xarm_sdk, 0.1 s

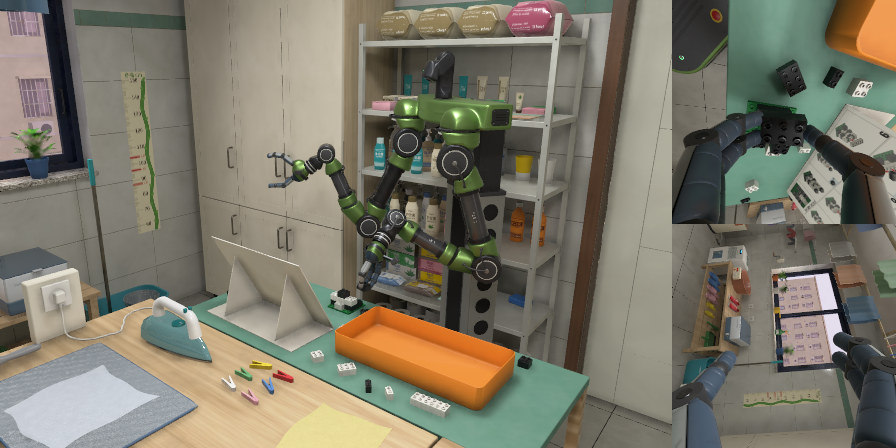R 608 -355 405, 97 -25 0, 0 0 100, 106, tips 0 -63 146, 12 61 147, -12 61 147. L 371 183 104, 32 1 -95, 66 71 23, 41, tips 0 28 144, 12 -30 147, -12 -30 147. Base. Camera 889 1830 840, -23 -93 -29, -97 25 0
right.set_servo_cartesian([607.5, -354.7, 405.1, 89.8, 0.0, 75.8])
right.set_gripper_position(717)
right.move_thumb(0.0, -62.6, 145.8)
right.move_index(11.5, 60.9, 146.5)
right.move_middle(-11.5, 61.0, 146.6)
left.set_servo_cartesian([371.2, 182.6, 103.5, 166.1, 12.7, 134.1])
left.set_gripper_position(275)
left.move_thumb(0.0, 28.2, 144.4)
left.move_index(11.5, -29.6, 146.5)
left.move_middle(-11.5, -29.8, 146.7)
base.move(0.0, 0.0, 0.0)

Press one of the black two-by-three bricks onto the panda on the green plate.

right.set_servo_cartesian([608.9, -354.6, 404.4, 89.8, 0.1, 75.8])
right.set_gripper_position(716)
right.move_thumb(0.0, -62.5, 145.9)
right.move_index(11.5, 60.8, 146.5)
right.move_middle(-11.5, 60.8, 146.6)
left.set_servo_cartesian([402.8, 164.7, 105.3, 177.7, 0.3, 126.9])
left.set_gripper_position(177)
left.move_thumb(0.0, -2.9, 132.3)
left.move_index(11.5, -0.7, 136.5)
left.move_middle(-11.5, -1.8, 137.3)
base.move(0.0, 0.1, 0.0)
